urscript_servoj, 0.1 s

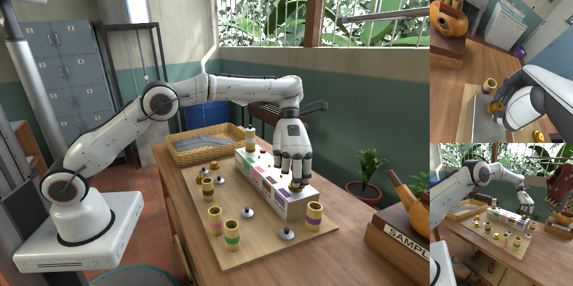R joints -16 50 49 -74 119 74, 748 55 136, 1 0 -100, -14 -99 0, 22, tips 21 42 177, 35 84 178, 9 87 178, -14 61 80, -31 60 72. Torso joints 434. Base. Camera 518 -566 568, -3 91 -42, 100 0 -7
servoj([-0.2715, 0.8751, 0.8469, -1.2954, 2.0784, 1.2955])
rq_move(215)
set_thumb([0.021, 0.042, 0.177])
set_index([0.035, 0.084, 0.178])
set_middle([0.009, 0.087, 0.178])
set_ring([-0.014, 0.061, 0.080])
set_little([-0.031, 0.060, 0.072])
set_torso([0.434])
set_base([0.000, 0.000, 0.0000])

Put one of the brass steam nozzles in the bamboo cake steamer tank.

servoj([-0.2709, 0.8811, 0.8381, -1.2979, 2.0867, 1.2910])
rq_move(239)
set_thumb([0.021, 0.043, 0.177])
set_ring([-0.014, 0.061, 0.079])
set_base([0.000, 0.000, 0.0001])
